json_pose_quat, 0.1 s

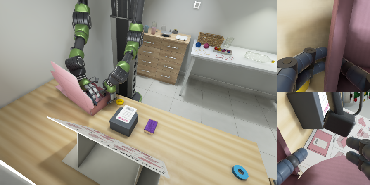R 642 221 124, 37 86 -35, 14 33 93, 57, tips 0 -33 145, 12 41 147, -12 41 146. L 534 229 29, 10 -3 -99, -17 -99 2, 6, tips 0 20 145, 12 -2 146, -12 -3 145. Base. Camera 1028 608 619, -72 -26 -64, -39 92 7
{"right": {"position": [0.642, 0.221, 0.124], "rotation": [0.116, 0.166, 0.806, 0.556], "gripper": 0.057, "thumb": [0.000, -0.033, 0.145], "index": [0.012, 0.041, 0.147], "middle": [-0.012, 0.041, 0.146]}, "left": {"position": [0.534, 0.229, 0.029], "rotation": [0.012, 0.995, -0.085, 0.053], "gripper": 0.006, "thumb": [0.000, 0.020, 0.145], "index": [0.012, -0.002, 0.146], "middle": [-0.012, -0.003, 0.145]}, "base": [0.000, 0.000, 0.000]}

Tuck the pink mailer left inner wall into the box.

{"right": {"position": [0.637, 0.217, 0.106], "rotation": [0.114, 0.162, 0.803, 0.562], "gripper": 0.099, "thumb": [0.000, -0.075, 0.140], "middle": [-0.012, 0.040, 0.147]}, "left": {"position": [0.535, 0.230, 0.028], "rotation": [0.014, 0.995, -0.085, 0.051], "gripper": 0.000, "thumb": [0.000, 0.015, 0.143], "index": [0.012, 0.004, 0.143], "middle": [-0.012, 0.003, 0.142]}}
